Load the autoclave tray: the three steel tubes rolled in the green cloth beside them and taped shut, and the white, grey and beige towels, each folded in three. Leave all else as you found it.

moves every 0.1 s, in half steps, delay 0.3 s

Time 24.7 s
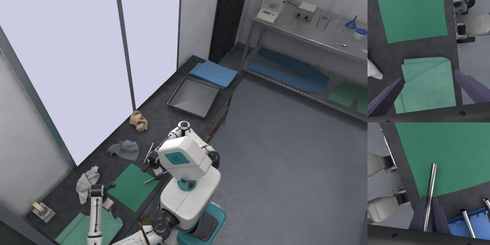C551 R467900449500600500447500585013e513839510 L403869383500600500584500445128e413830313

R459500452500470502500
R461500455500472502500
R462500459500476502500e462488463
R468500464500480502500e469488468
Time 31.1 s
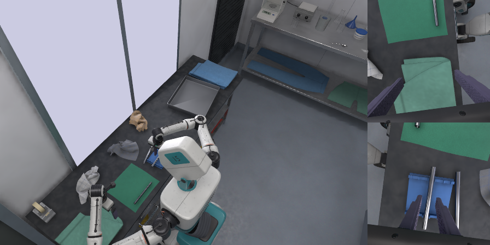C551 R470897491500600500413500549034e540835520 L403869383500600500584500445128e413830313

R502518502
R502516502500500500497
R500512502
hold
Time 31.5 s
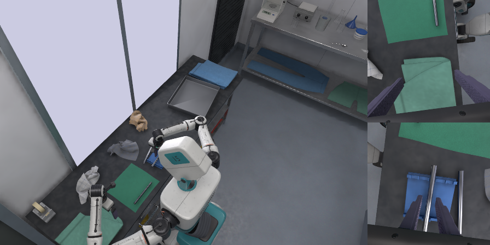C551 R471902492500600499413500549031e540837520 L403869383500600500584500445128e413830313

R500502500
hold
hold
R500500500500500500494
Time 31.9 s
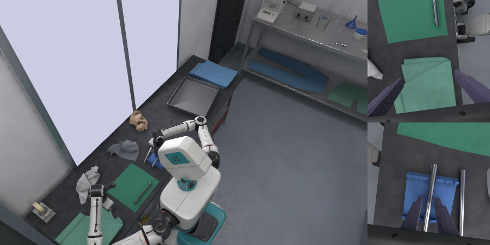C551 R471904492500600499413500549030e541838520 L403869383500600500584500445128e413830313

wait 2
R500500500500500500494
hold
R500500500500500500494
hold
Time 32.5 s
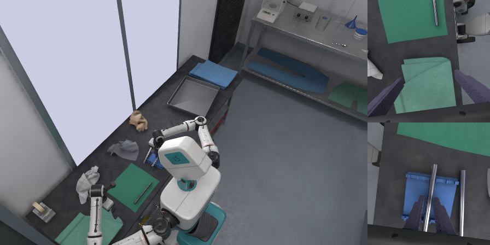C551 R471904492500600499413500549018e541838520 L403869383500600500584500445128e413830313

R500500500500500500495
hold
hold
hold
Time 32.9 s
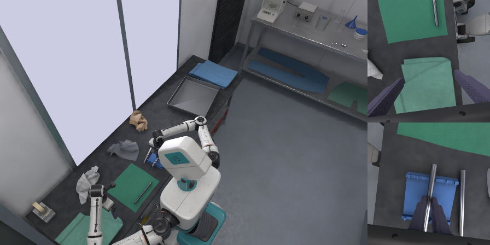C551 R471904492500600499413500549013e541838520 L403869383500600500584500445128e413830313

hold
R500490500
R500480500
R498472498e498482502
R498470498
R500474498
R498482498
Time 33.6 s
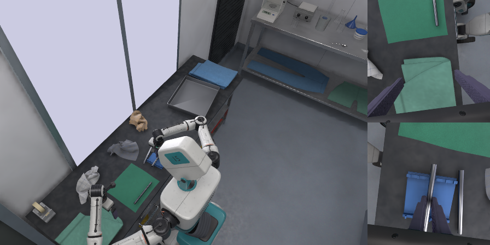C551 R471902492500600499413500549013e541838520 L403869383500600500584500445128e413830313

R494492489
R490498478
R484500461500502500500
R475500445
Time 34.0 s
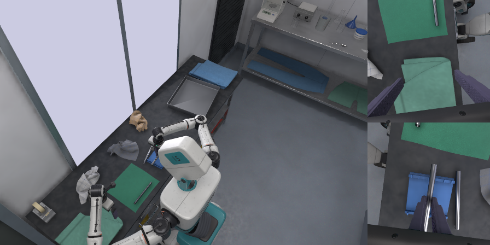C551 R470896491500600499413500549013e540835520 L403869383500600500584500445128e413829313

R467502431500502500500
R463502421500504500500
R460502412e422500470
R455500405500502500500e417498464
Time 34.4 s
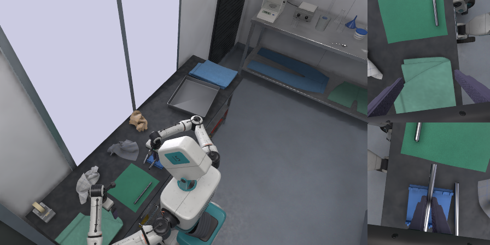C551 R466896481500600500413500550013e533835519 L403869383500600500584500445128e413829313

R454500403498504502500e416498455
R455502405498504502500e421502450
R457502409500504502500
R458504414
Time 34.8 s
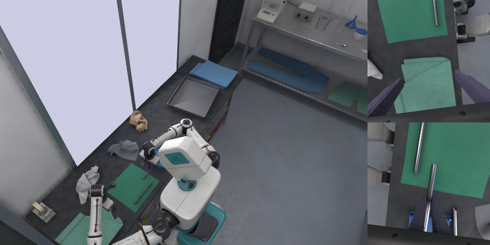C551 R457897461500600500414500552013e516836512 L403869383500600500584500445128e413830313

R462504423500502502500
R467504433
R474504449498502500500
R482506464
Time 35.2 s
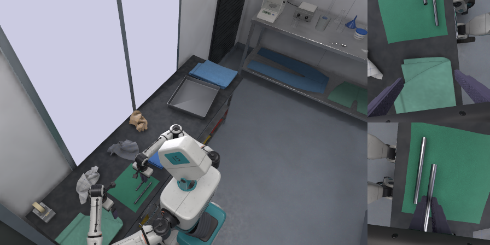C551 R449898442500600500416500554013e500836500 L403869383500600500584500445128e413830313

R488512478
R492518486
R493522493
R495520495
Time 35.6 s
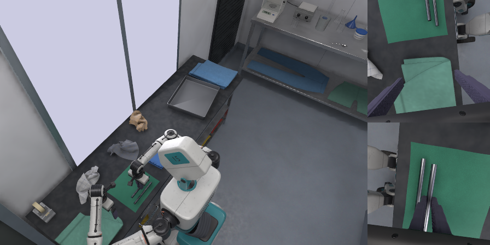C551 R444899431500600499416501555013e492837490 L403869383500600500584500445128e413830313

R499510496
hold
R500500500
hold
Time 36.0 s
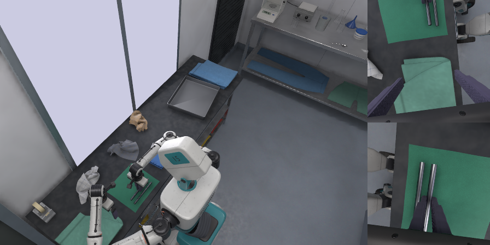C551 R442903430500600499416501555013e491840488 L403869383500600500584500445128e413830313

hold
R500504500
R500510500
R500512500
R500512500
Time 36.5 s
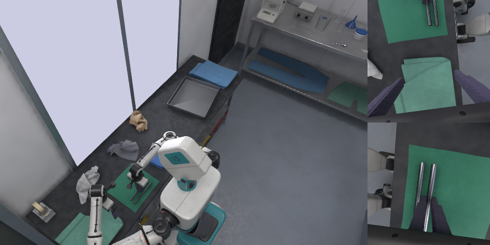C551 R442903430500600499416501555013e491840488 L403869383500600500584500445128e413830313

R500512500
R500510500
hold
hold
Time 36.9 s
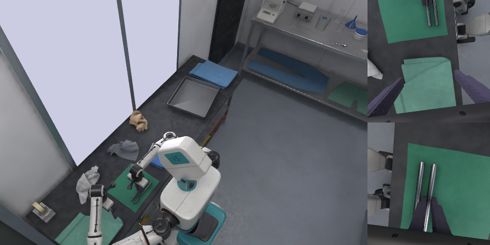C551 R443906430500600499416501555013e491841488 L403869383500600500584500445128e413830313

hold
hold
R500500500500500500514
R500500500502500500507
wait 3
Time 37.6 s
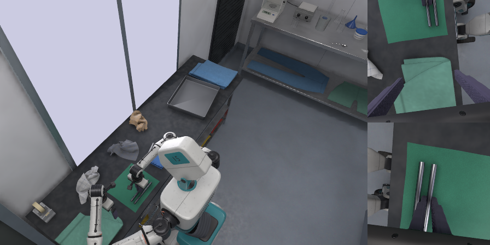C551 R442907430500600499416501555013e491842488 L403869383500600500584500445128e413830313

hold
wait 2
R500490500
R500480500
R500474500
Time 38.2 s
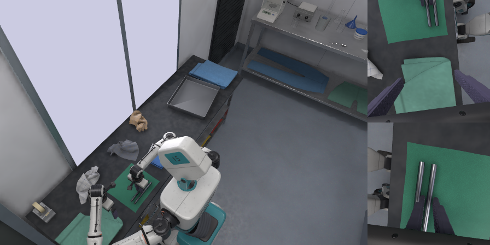C551 R443907430500600500416500555020e491842488 L403869383500600500584500445128e413830313

R500474500
R500476500
R500480502
R502486511
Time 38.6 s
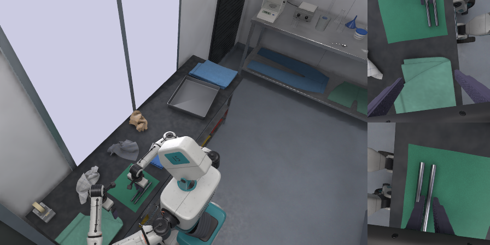C551 R442903430500600500416500555020e490840488 L403869383500600500584500445128e413830313

R505492521500498500500e513490518
R506494538498496500500e518490525
R507496554500494500500
R508496572500494500500
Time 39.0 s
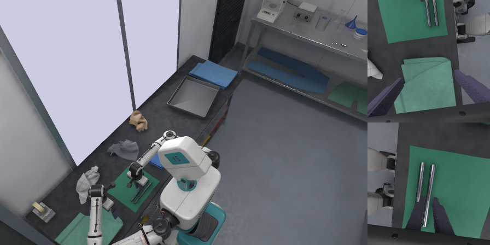C551 R443899431500600500416500555020e490838488 L403869383500600500584500445128e413830313

R510494583500492500503 L500498500
R512496593500490500500
R513498600500490500500
R515498604500490500500
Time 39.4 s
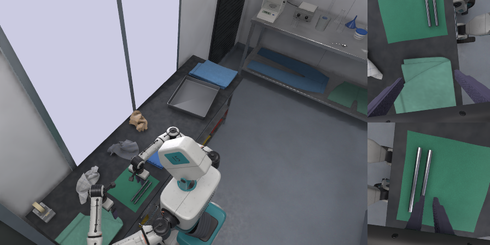C551 R444898442500600500414500552020e496836496 L403869383500600500584500445128e413830313

R516498606500490498503
R516498606502490498500e551488533
R515498604502490500500
R512498597500490500500
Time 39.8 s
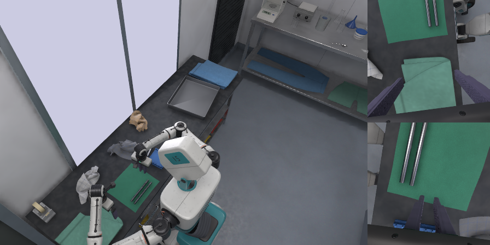C551 R446897463499600499411500545023e508836507 L403869383500600501584500445128e413830313

R511498589500490500500
R511500577502492500500
R512500563502494500500
R508500546
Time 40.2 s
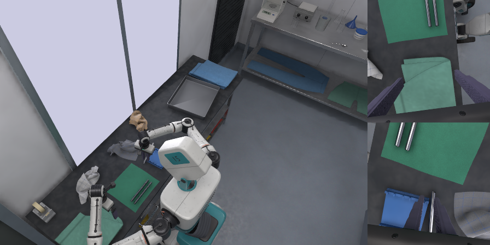C551 R449897486500600499407500538024e519835514 L403869383500600501584500445128e413830313

R505500531500498500500
R503510517
R503520507
R502526502
